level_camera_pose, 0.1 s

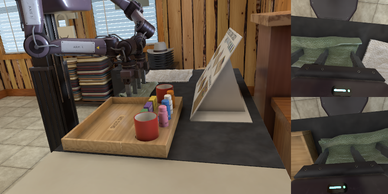R -88 320 981, 0 100 0, 26 0 97, 72. L -50 320 1141, 0 100 0, 27 0 96, 72. Base. Camera 341, -3 33 95, 100 9 0
R478580495500600500526500597072 L487580535500600500527500596072 B500500500

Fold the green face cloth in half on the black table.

R477580496500600500526500597072 L487580535499600500527500596072
